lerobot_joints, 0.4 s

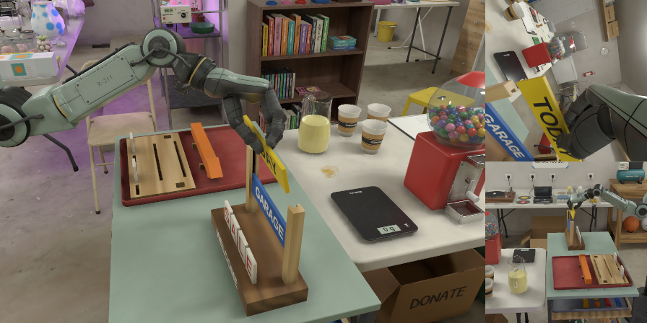R joints 62 23 96 -20 -62 -22, 335 -652 294, -34 -52 -78, 64 -74 21, 3, tips 20 43 148, 28 64 150, 5 64 150, -16 59 146. Torso joints 776. Base. Camera -287 -861 650, 79 33 -52, 39 -92 1
{"j1.pos": 61.8, "j2.pos": 22.8, "j3.pos": 95.8, "j4.pos": -20.4, "j5.pos": -61.7, "j6.pos": -21.6, "grip.pos": 2, "thumb_x.pos": 19.8, "thumb_y.pos": 42.8, "thumb_z.pos": 148.1, "index_x.pos": 27.6, "index_y.pos": 64.4, "index_z.pos": 149.6, "middle_x.pos": 5.2, "middle_y.pos": 64.4, "middle_z.pos": 150.0, "ring_x.pos": -16.2, "ring_y.pos": 59.0, "ring_z.pos": 145.5, "t1.pos": 775.8, "forward.pos": 0.0, "left.pos": 0.0, "turn_left.pos": 0.0}

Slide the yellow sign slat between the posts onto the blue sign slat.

{"j1.pos": 63.3, "j2.pos": 23.2, "j3.pos": 92.0, "j4.pos": -19.8, "j5.pos": -57.1, "j6.pos": -21.5, "grip.pos": 0, "thumb_x.pos": 21.4, "thumb_y.pos": 61.6, "thumb_z.pos": 141.2, "index_x.pos": 26.8, "index_y.pos": 52.9, "index_z.pos": 144.7, "middle_x.pos": 6.2, "middle_y.pos": 55.4, "middle_z.pos": 146.0, "ring_x.pos": -16.2, "ring_y.pos": 58.9, "ring_z.pos": 145.5, "t1.pos": 775.9, "forward.pos": 0.0, "left.pos": 0.0, "turn_left.pos": 0.0}
